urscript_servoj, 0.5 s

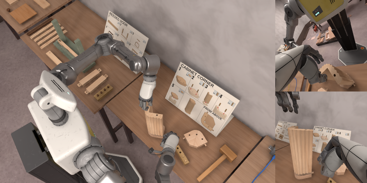R joints 18 71 -66 127 -23 -20 112, 455 -162 202, 7 58 -82, 93 25 26, 0, tips 22 47 87, 19 49 134, 7 47 80, -11 44 72. L joints 68 37 -50 119 110 -85 -53, 456 -7 368, 9 -6 -99, 81 58 4, 45, tips 14 -20 134, 26 -81 136, 7 -82 135, -11 -43 71. Torso joints 835. Camera 145 -606 1572, 21 48 -85, 83 -55 -10
servoj([0.3161, 1.2448, -1.1566, 2.2135, -0.3953, -0.3425, 1.9620]) # right
rq_move(255) # right
set_thumb([0.022, 0.047, 0.087]) # right
set_index([0.019, 0.049, 0.134]) # right
set_middle([0.007, 0.047, 0.080]) # right
set_ring([-0.011, 0.044, 0.072]) # right
servoj([1.1788, 0.6509, -0.8681, 2.0806, 1.9114, -1.4848, -0.9279]) # left
rq_move(144) # left
set_thumb([0.014, -0.020, 0.134]) # left
set_index([0.026, -0.081, 0.136]) # left
set_middle([0.007, -0.082, 0.135]) # left
set_ring([-0.011, -0.043, 0.071]) # left
set_torso([0.835])

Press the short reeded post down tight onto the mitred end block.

servoj([1.1593, 1.3893, -1.7327, 2.1627, -0.1725, -0.0501, 1.6799]) # right
set_thumb([0.022, 0.048, 0.087]) # right
set_index([0.019, 0.052, 0.134]) # right
set_middle([0.007, 0.046, 0.081]) # right
set_ring([-0.011, 0.043, 0.072]) # right
servoj([0.9668, 0.7978, -0.8138, 2.2043, 1.7052, -1.1852, -0.5514]) # left
set_thumb([0.013, -0.020, 0.134]) # left
